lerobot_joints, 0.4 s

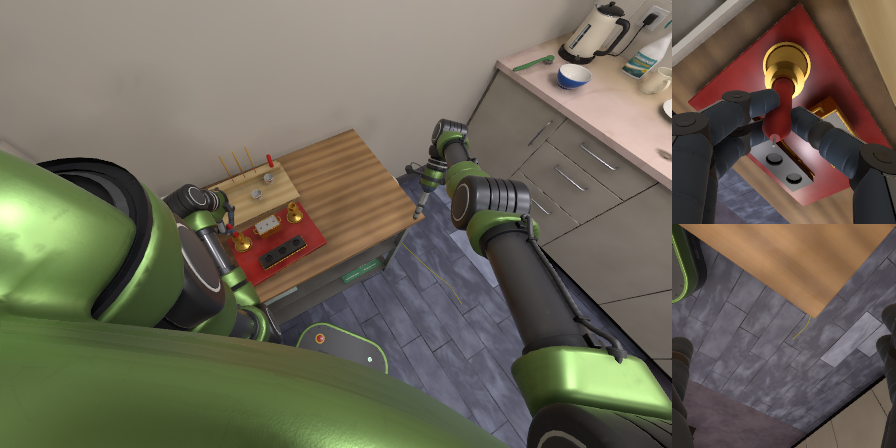R joints -12 61 14 9 -114 13, 664 -77 170, 0 0 -100, 100 0 0, 126, tips 0 -75 146, 12 74 147, -12 74 147. L joints 53 -7 122 24 -86 143, 331 486 171, -5 -1 -100, 98 19 -5, 5, tips 0 11 143, 12 -11 146, -12 -11 146. Torso joints 705. Base. Camera 95 24 911, 44 17 -88, 35 -94 0
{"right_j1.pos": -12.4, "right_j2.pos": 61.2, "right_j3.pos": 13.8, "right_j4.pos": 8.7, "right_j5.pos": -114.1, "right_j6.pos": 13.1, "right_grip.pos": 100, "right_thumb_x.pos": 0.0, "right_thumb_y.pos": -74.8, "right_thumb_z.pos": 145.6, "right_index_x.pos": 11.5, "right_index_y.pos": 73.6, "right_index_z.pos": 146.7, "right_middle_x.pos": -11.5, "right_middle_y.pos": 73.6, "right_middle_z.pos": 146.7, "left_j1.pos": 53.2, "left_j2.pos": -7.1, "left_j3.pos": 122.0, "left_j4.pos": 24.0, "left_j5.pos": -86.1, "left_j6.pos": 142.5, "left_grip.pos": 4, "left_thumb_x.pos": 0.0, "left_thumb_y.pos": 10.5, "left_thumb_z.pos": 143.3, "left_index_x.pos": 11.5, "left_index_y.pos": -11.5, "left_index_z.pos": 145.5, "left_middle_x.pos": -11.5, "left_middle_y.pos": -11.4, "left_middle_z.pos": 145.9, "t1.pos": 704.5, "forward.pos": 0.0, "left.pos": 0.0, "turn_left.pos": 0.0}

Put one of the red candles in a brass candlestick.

{"right_j1.pos": -12.4, "right_j2.pos": 61.2, "right_j3.pos": 13.9, "right_j4.pos": 8.7, "right_j5.pos": -114.2, "right_j6.pos": 13.1, "right_grip.pos": 100, "right_thumb_x.pos": 0.0, "right_thumb_y.pos": -74.8, "right_thumb_z.pos": 145.6, "right_index_x.pos": 11.5, "right_index_y.pos": 73.6, "right_index_z.pos": 146.8, "right_middle_x.pos": -11.5, "right_middle_y.pos": 73.6, "right_middle_z.pos": 146.8, "left_j1.pos": 53.3, "left_j2.pos": -6.8, "left_j3.pos": 122.8, "left_j4.pos": 24.1, "left_j5.pos": -87.1, "left_j6.pos": 142.9, "left_grip.pos": 9, "left_thumb_x.pos": 0.0, "left_thumb_y.pos": 14.2, "left_thumb_z.pos": 143.8, "left_index_x.pos": 11.5, "left_index_y.pos": -14.9, "left_index_z.pos": 146.1, "left_middle_x.pos": -11.5, "left_middle_y.pos": -14.8, "left_middle_z.pos": 146.4, "t1.pos": 704.7, "forward.pos": -0.1, "left.pos": -0.1, "turn_left.pos": 0.0}
